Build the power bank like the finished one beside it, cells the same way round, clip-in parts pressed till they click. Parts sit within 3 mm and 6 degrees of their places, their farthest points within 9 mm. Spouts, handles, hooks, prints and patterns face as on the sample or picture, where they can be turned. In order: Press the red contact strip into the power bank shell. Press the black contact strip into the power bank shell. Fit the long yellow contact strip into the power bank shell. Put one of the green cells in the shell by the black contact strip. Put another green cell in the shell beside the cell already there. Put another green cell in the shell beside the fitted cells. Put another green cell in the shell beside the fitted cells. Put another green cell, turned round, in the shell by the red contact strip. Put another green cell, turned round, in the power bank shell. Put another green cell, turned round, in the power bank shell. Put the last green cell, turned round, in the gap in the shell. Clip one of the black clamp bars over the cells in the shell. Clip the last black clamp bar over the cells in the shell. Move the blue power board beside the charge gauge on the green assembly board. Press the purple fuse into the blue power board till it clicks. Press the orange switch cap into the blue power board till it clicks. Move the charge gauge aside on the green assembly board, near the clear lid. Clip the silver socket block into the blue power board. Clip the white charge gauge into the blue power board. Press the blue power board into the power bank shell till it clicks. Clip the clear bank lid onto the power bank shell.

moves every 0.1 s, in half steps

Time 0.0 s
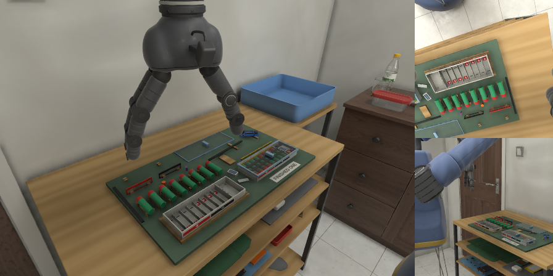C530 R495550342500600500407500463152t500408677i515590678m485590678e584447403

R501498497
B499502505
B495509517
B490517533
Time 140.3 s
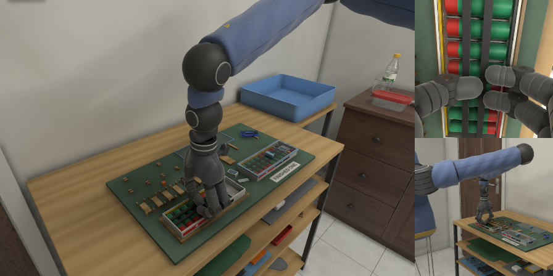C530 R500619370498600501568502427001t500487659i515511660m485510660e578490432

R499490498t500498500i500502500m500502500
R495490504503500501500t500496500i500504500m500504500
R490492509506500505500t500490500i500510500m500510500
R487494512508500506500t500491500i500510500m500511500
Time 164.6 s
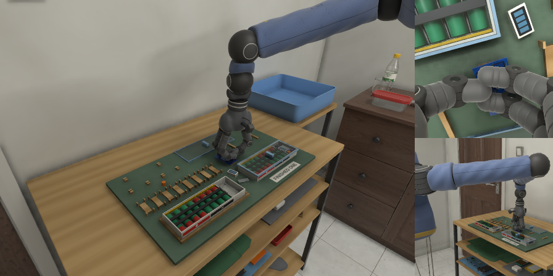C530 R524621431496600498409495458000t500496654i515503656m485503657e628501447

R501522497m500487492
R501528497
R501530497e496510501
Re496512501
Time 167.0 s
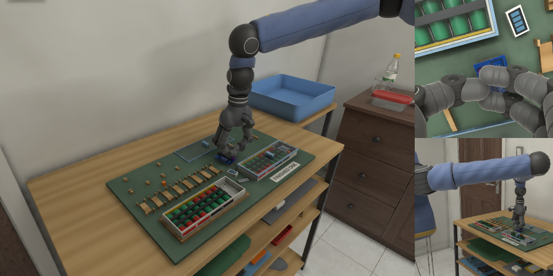C530 R524617431496600498409496458000t500494656i515505658m485505659e629498447

Rt500497502i500503501m500502501
Rm500502501
hold
R499496496
R486492490500498500500t500497500i500503500m500503500
R471490482500496500500t500492501i500508501m500508501e467490496
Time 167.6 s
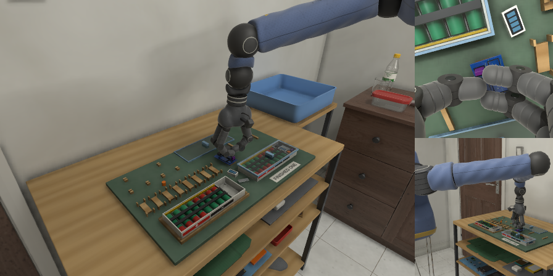C530 R523617431496600498410496457000t500491658i515508659m485507660e628498447

R446492467502492499500t500489501i500511501m500511501
R423494455502484499500
R407496445501478497500m500505500
R403498444501472497500i500501500e390496478
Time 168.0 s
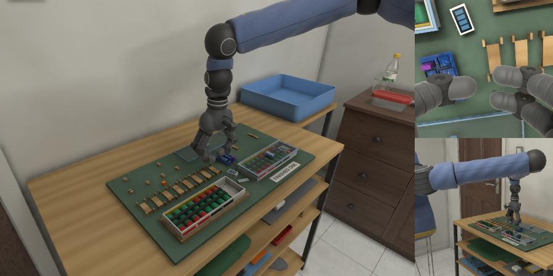C530 R506616421498600498416497446015t500480659i515518660m485518660e611496444

R402498440502468499500e389494472
R402496442502468499500t500501500e391492467
R402496442502470499500t500501500
R402498442502470499500
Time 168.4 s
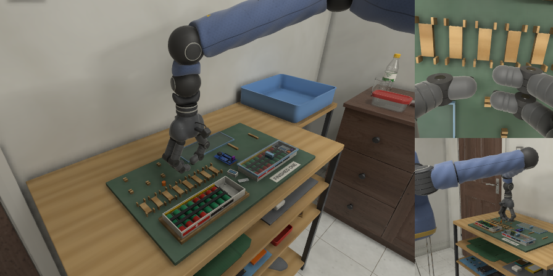C530 R485616410499600499430499429015t500481659i515518660m485518660e588494437

R407498443502474499500
R415500449502480499500e409500455
R438504463503488501500e433506466
R461506475503494501500e460508479
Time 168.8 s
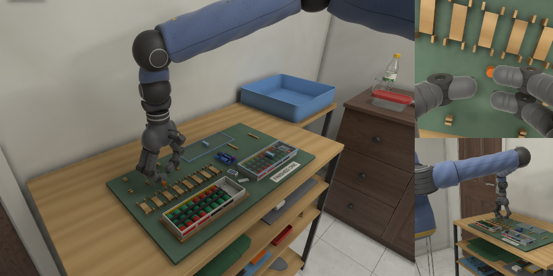C530 R470617401500600500440500420014t500481659i515518660m485518660e569494428

R484506488
hold
hold
hold
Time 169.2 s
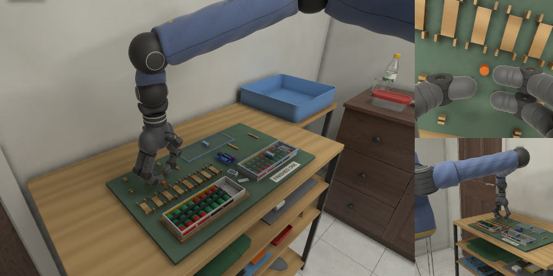C530 R469618400500600500440500420014t500481659i515518660m485518660e567495427

R499506498500510500500
R500514500500516500500
R500522500500514500500
R499524498
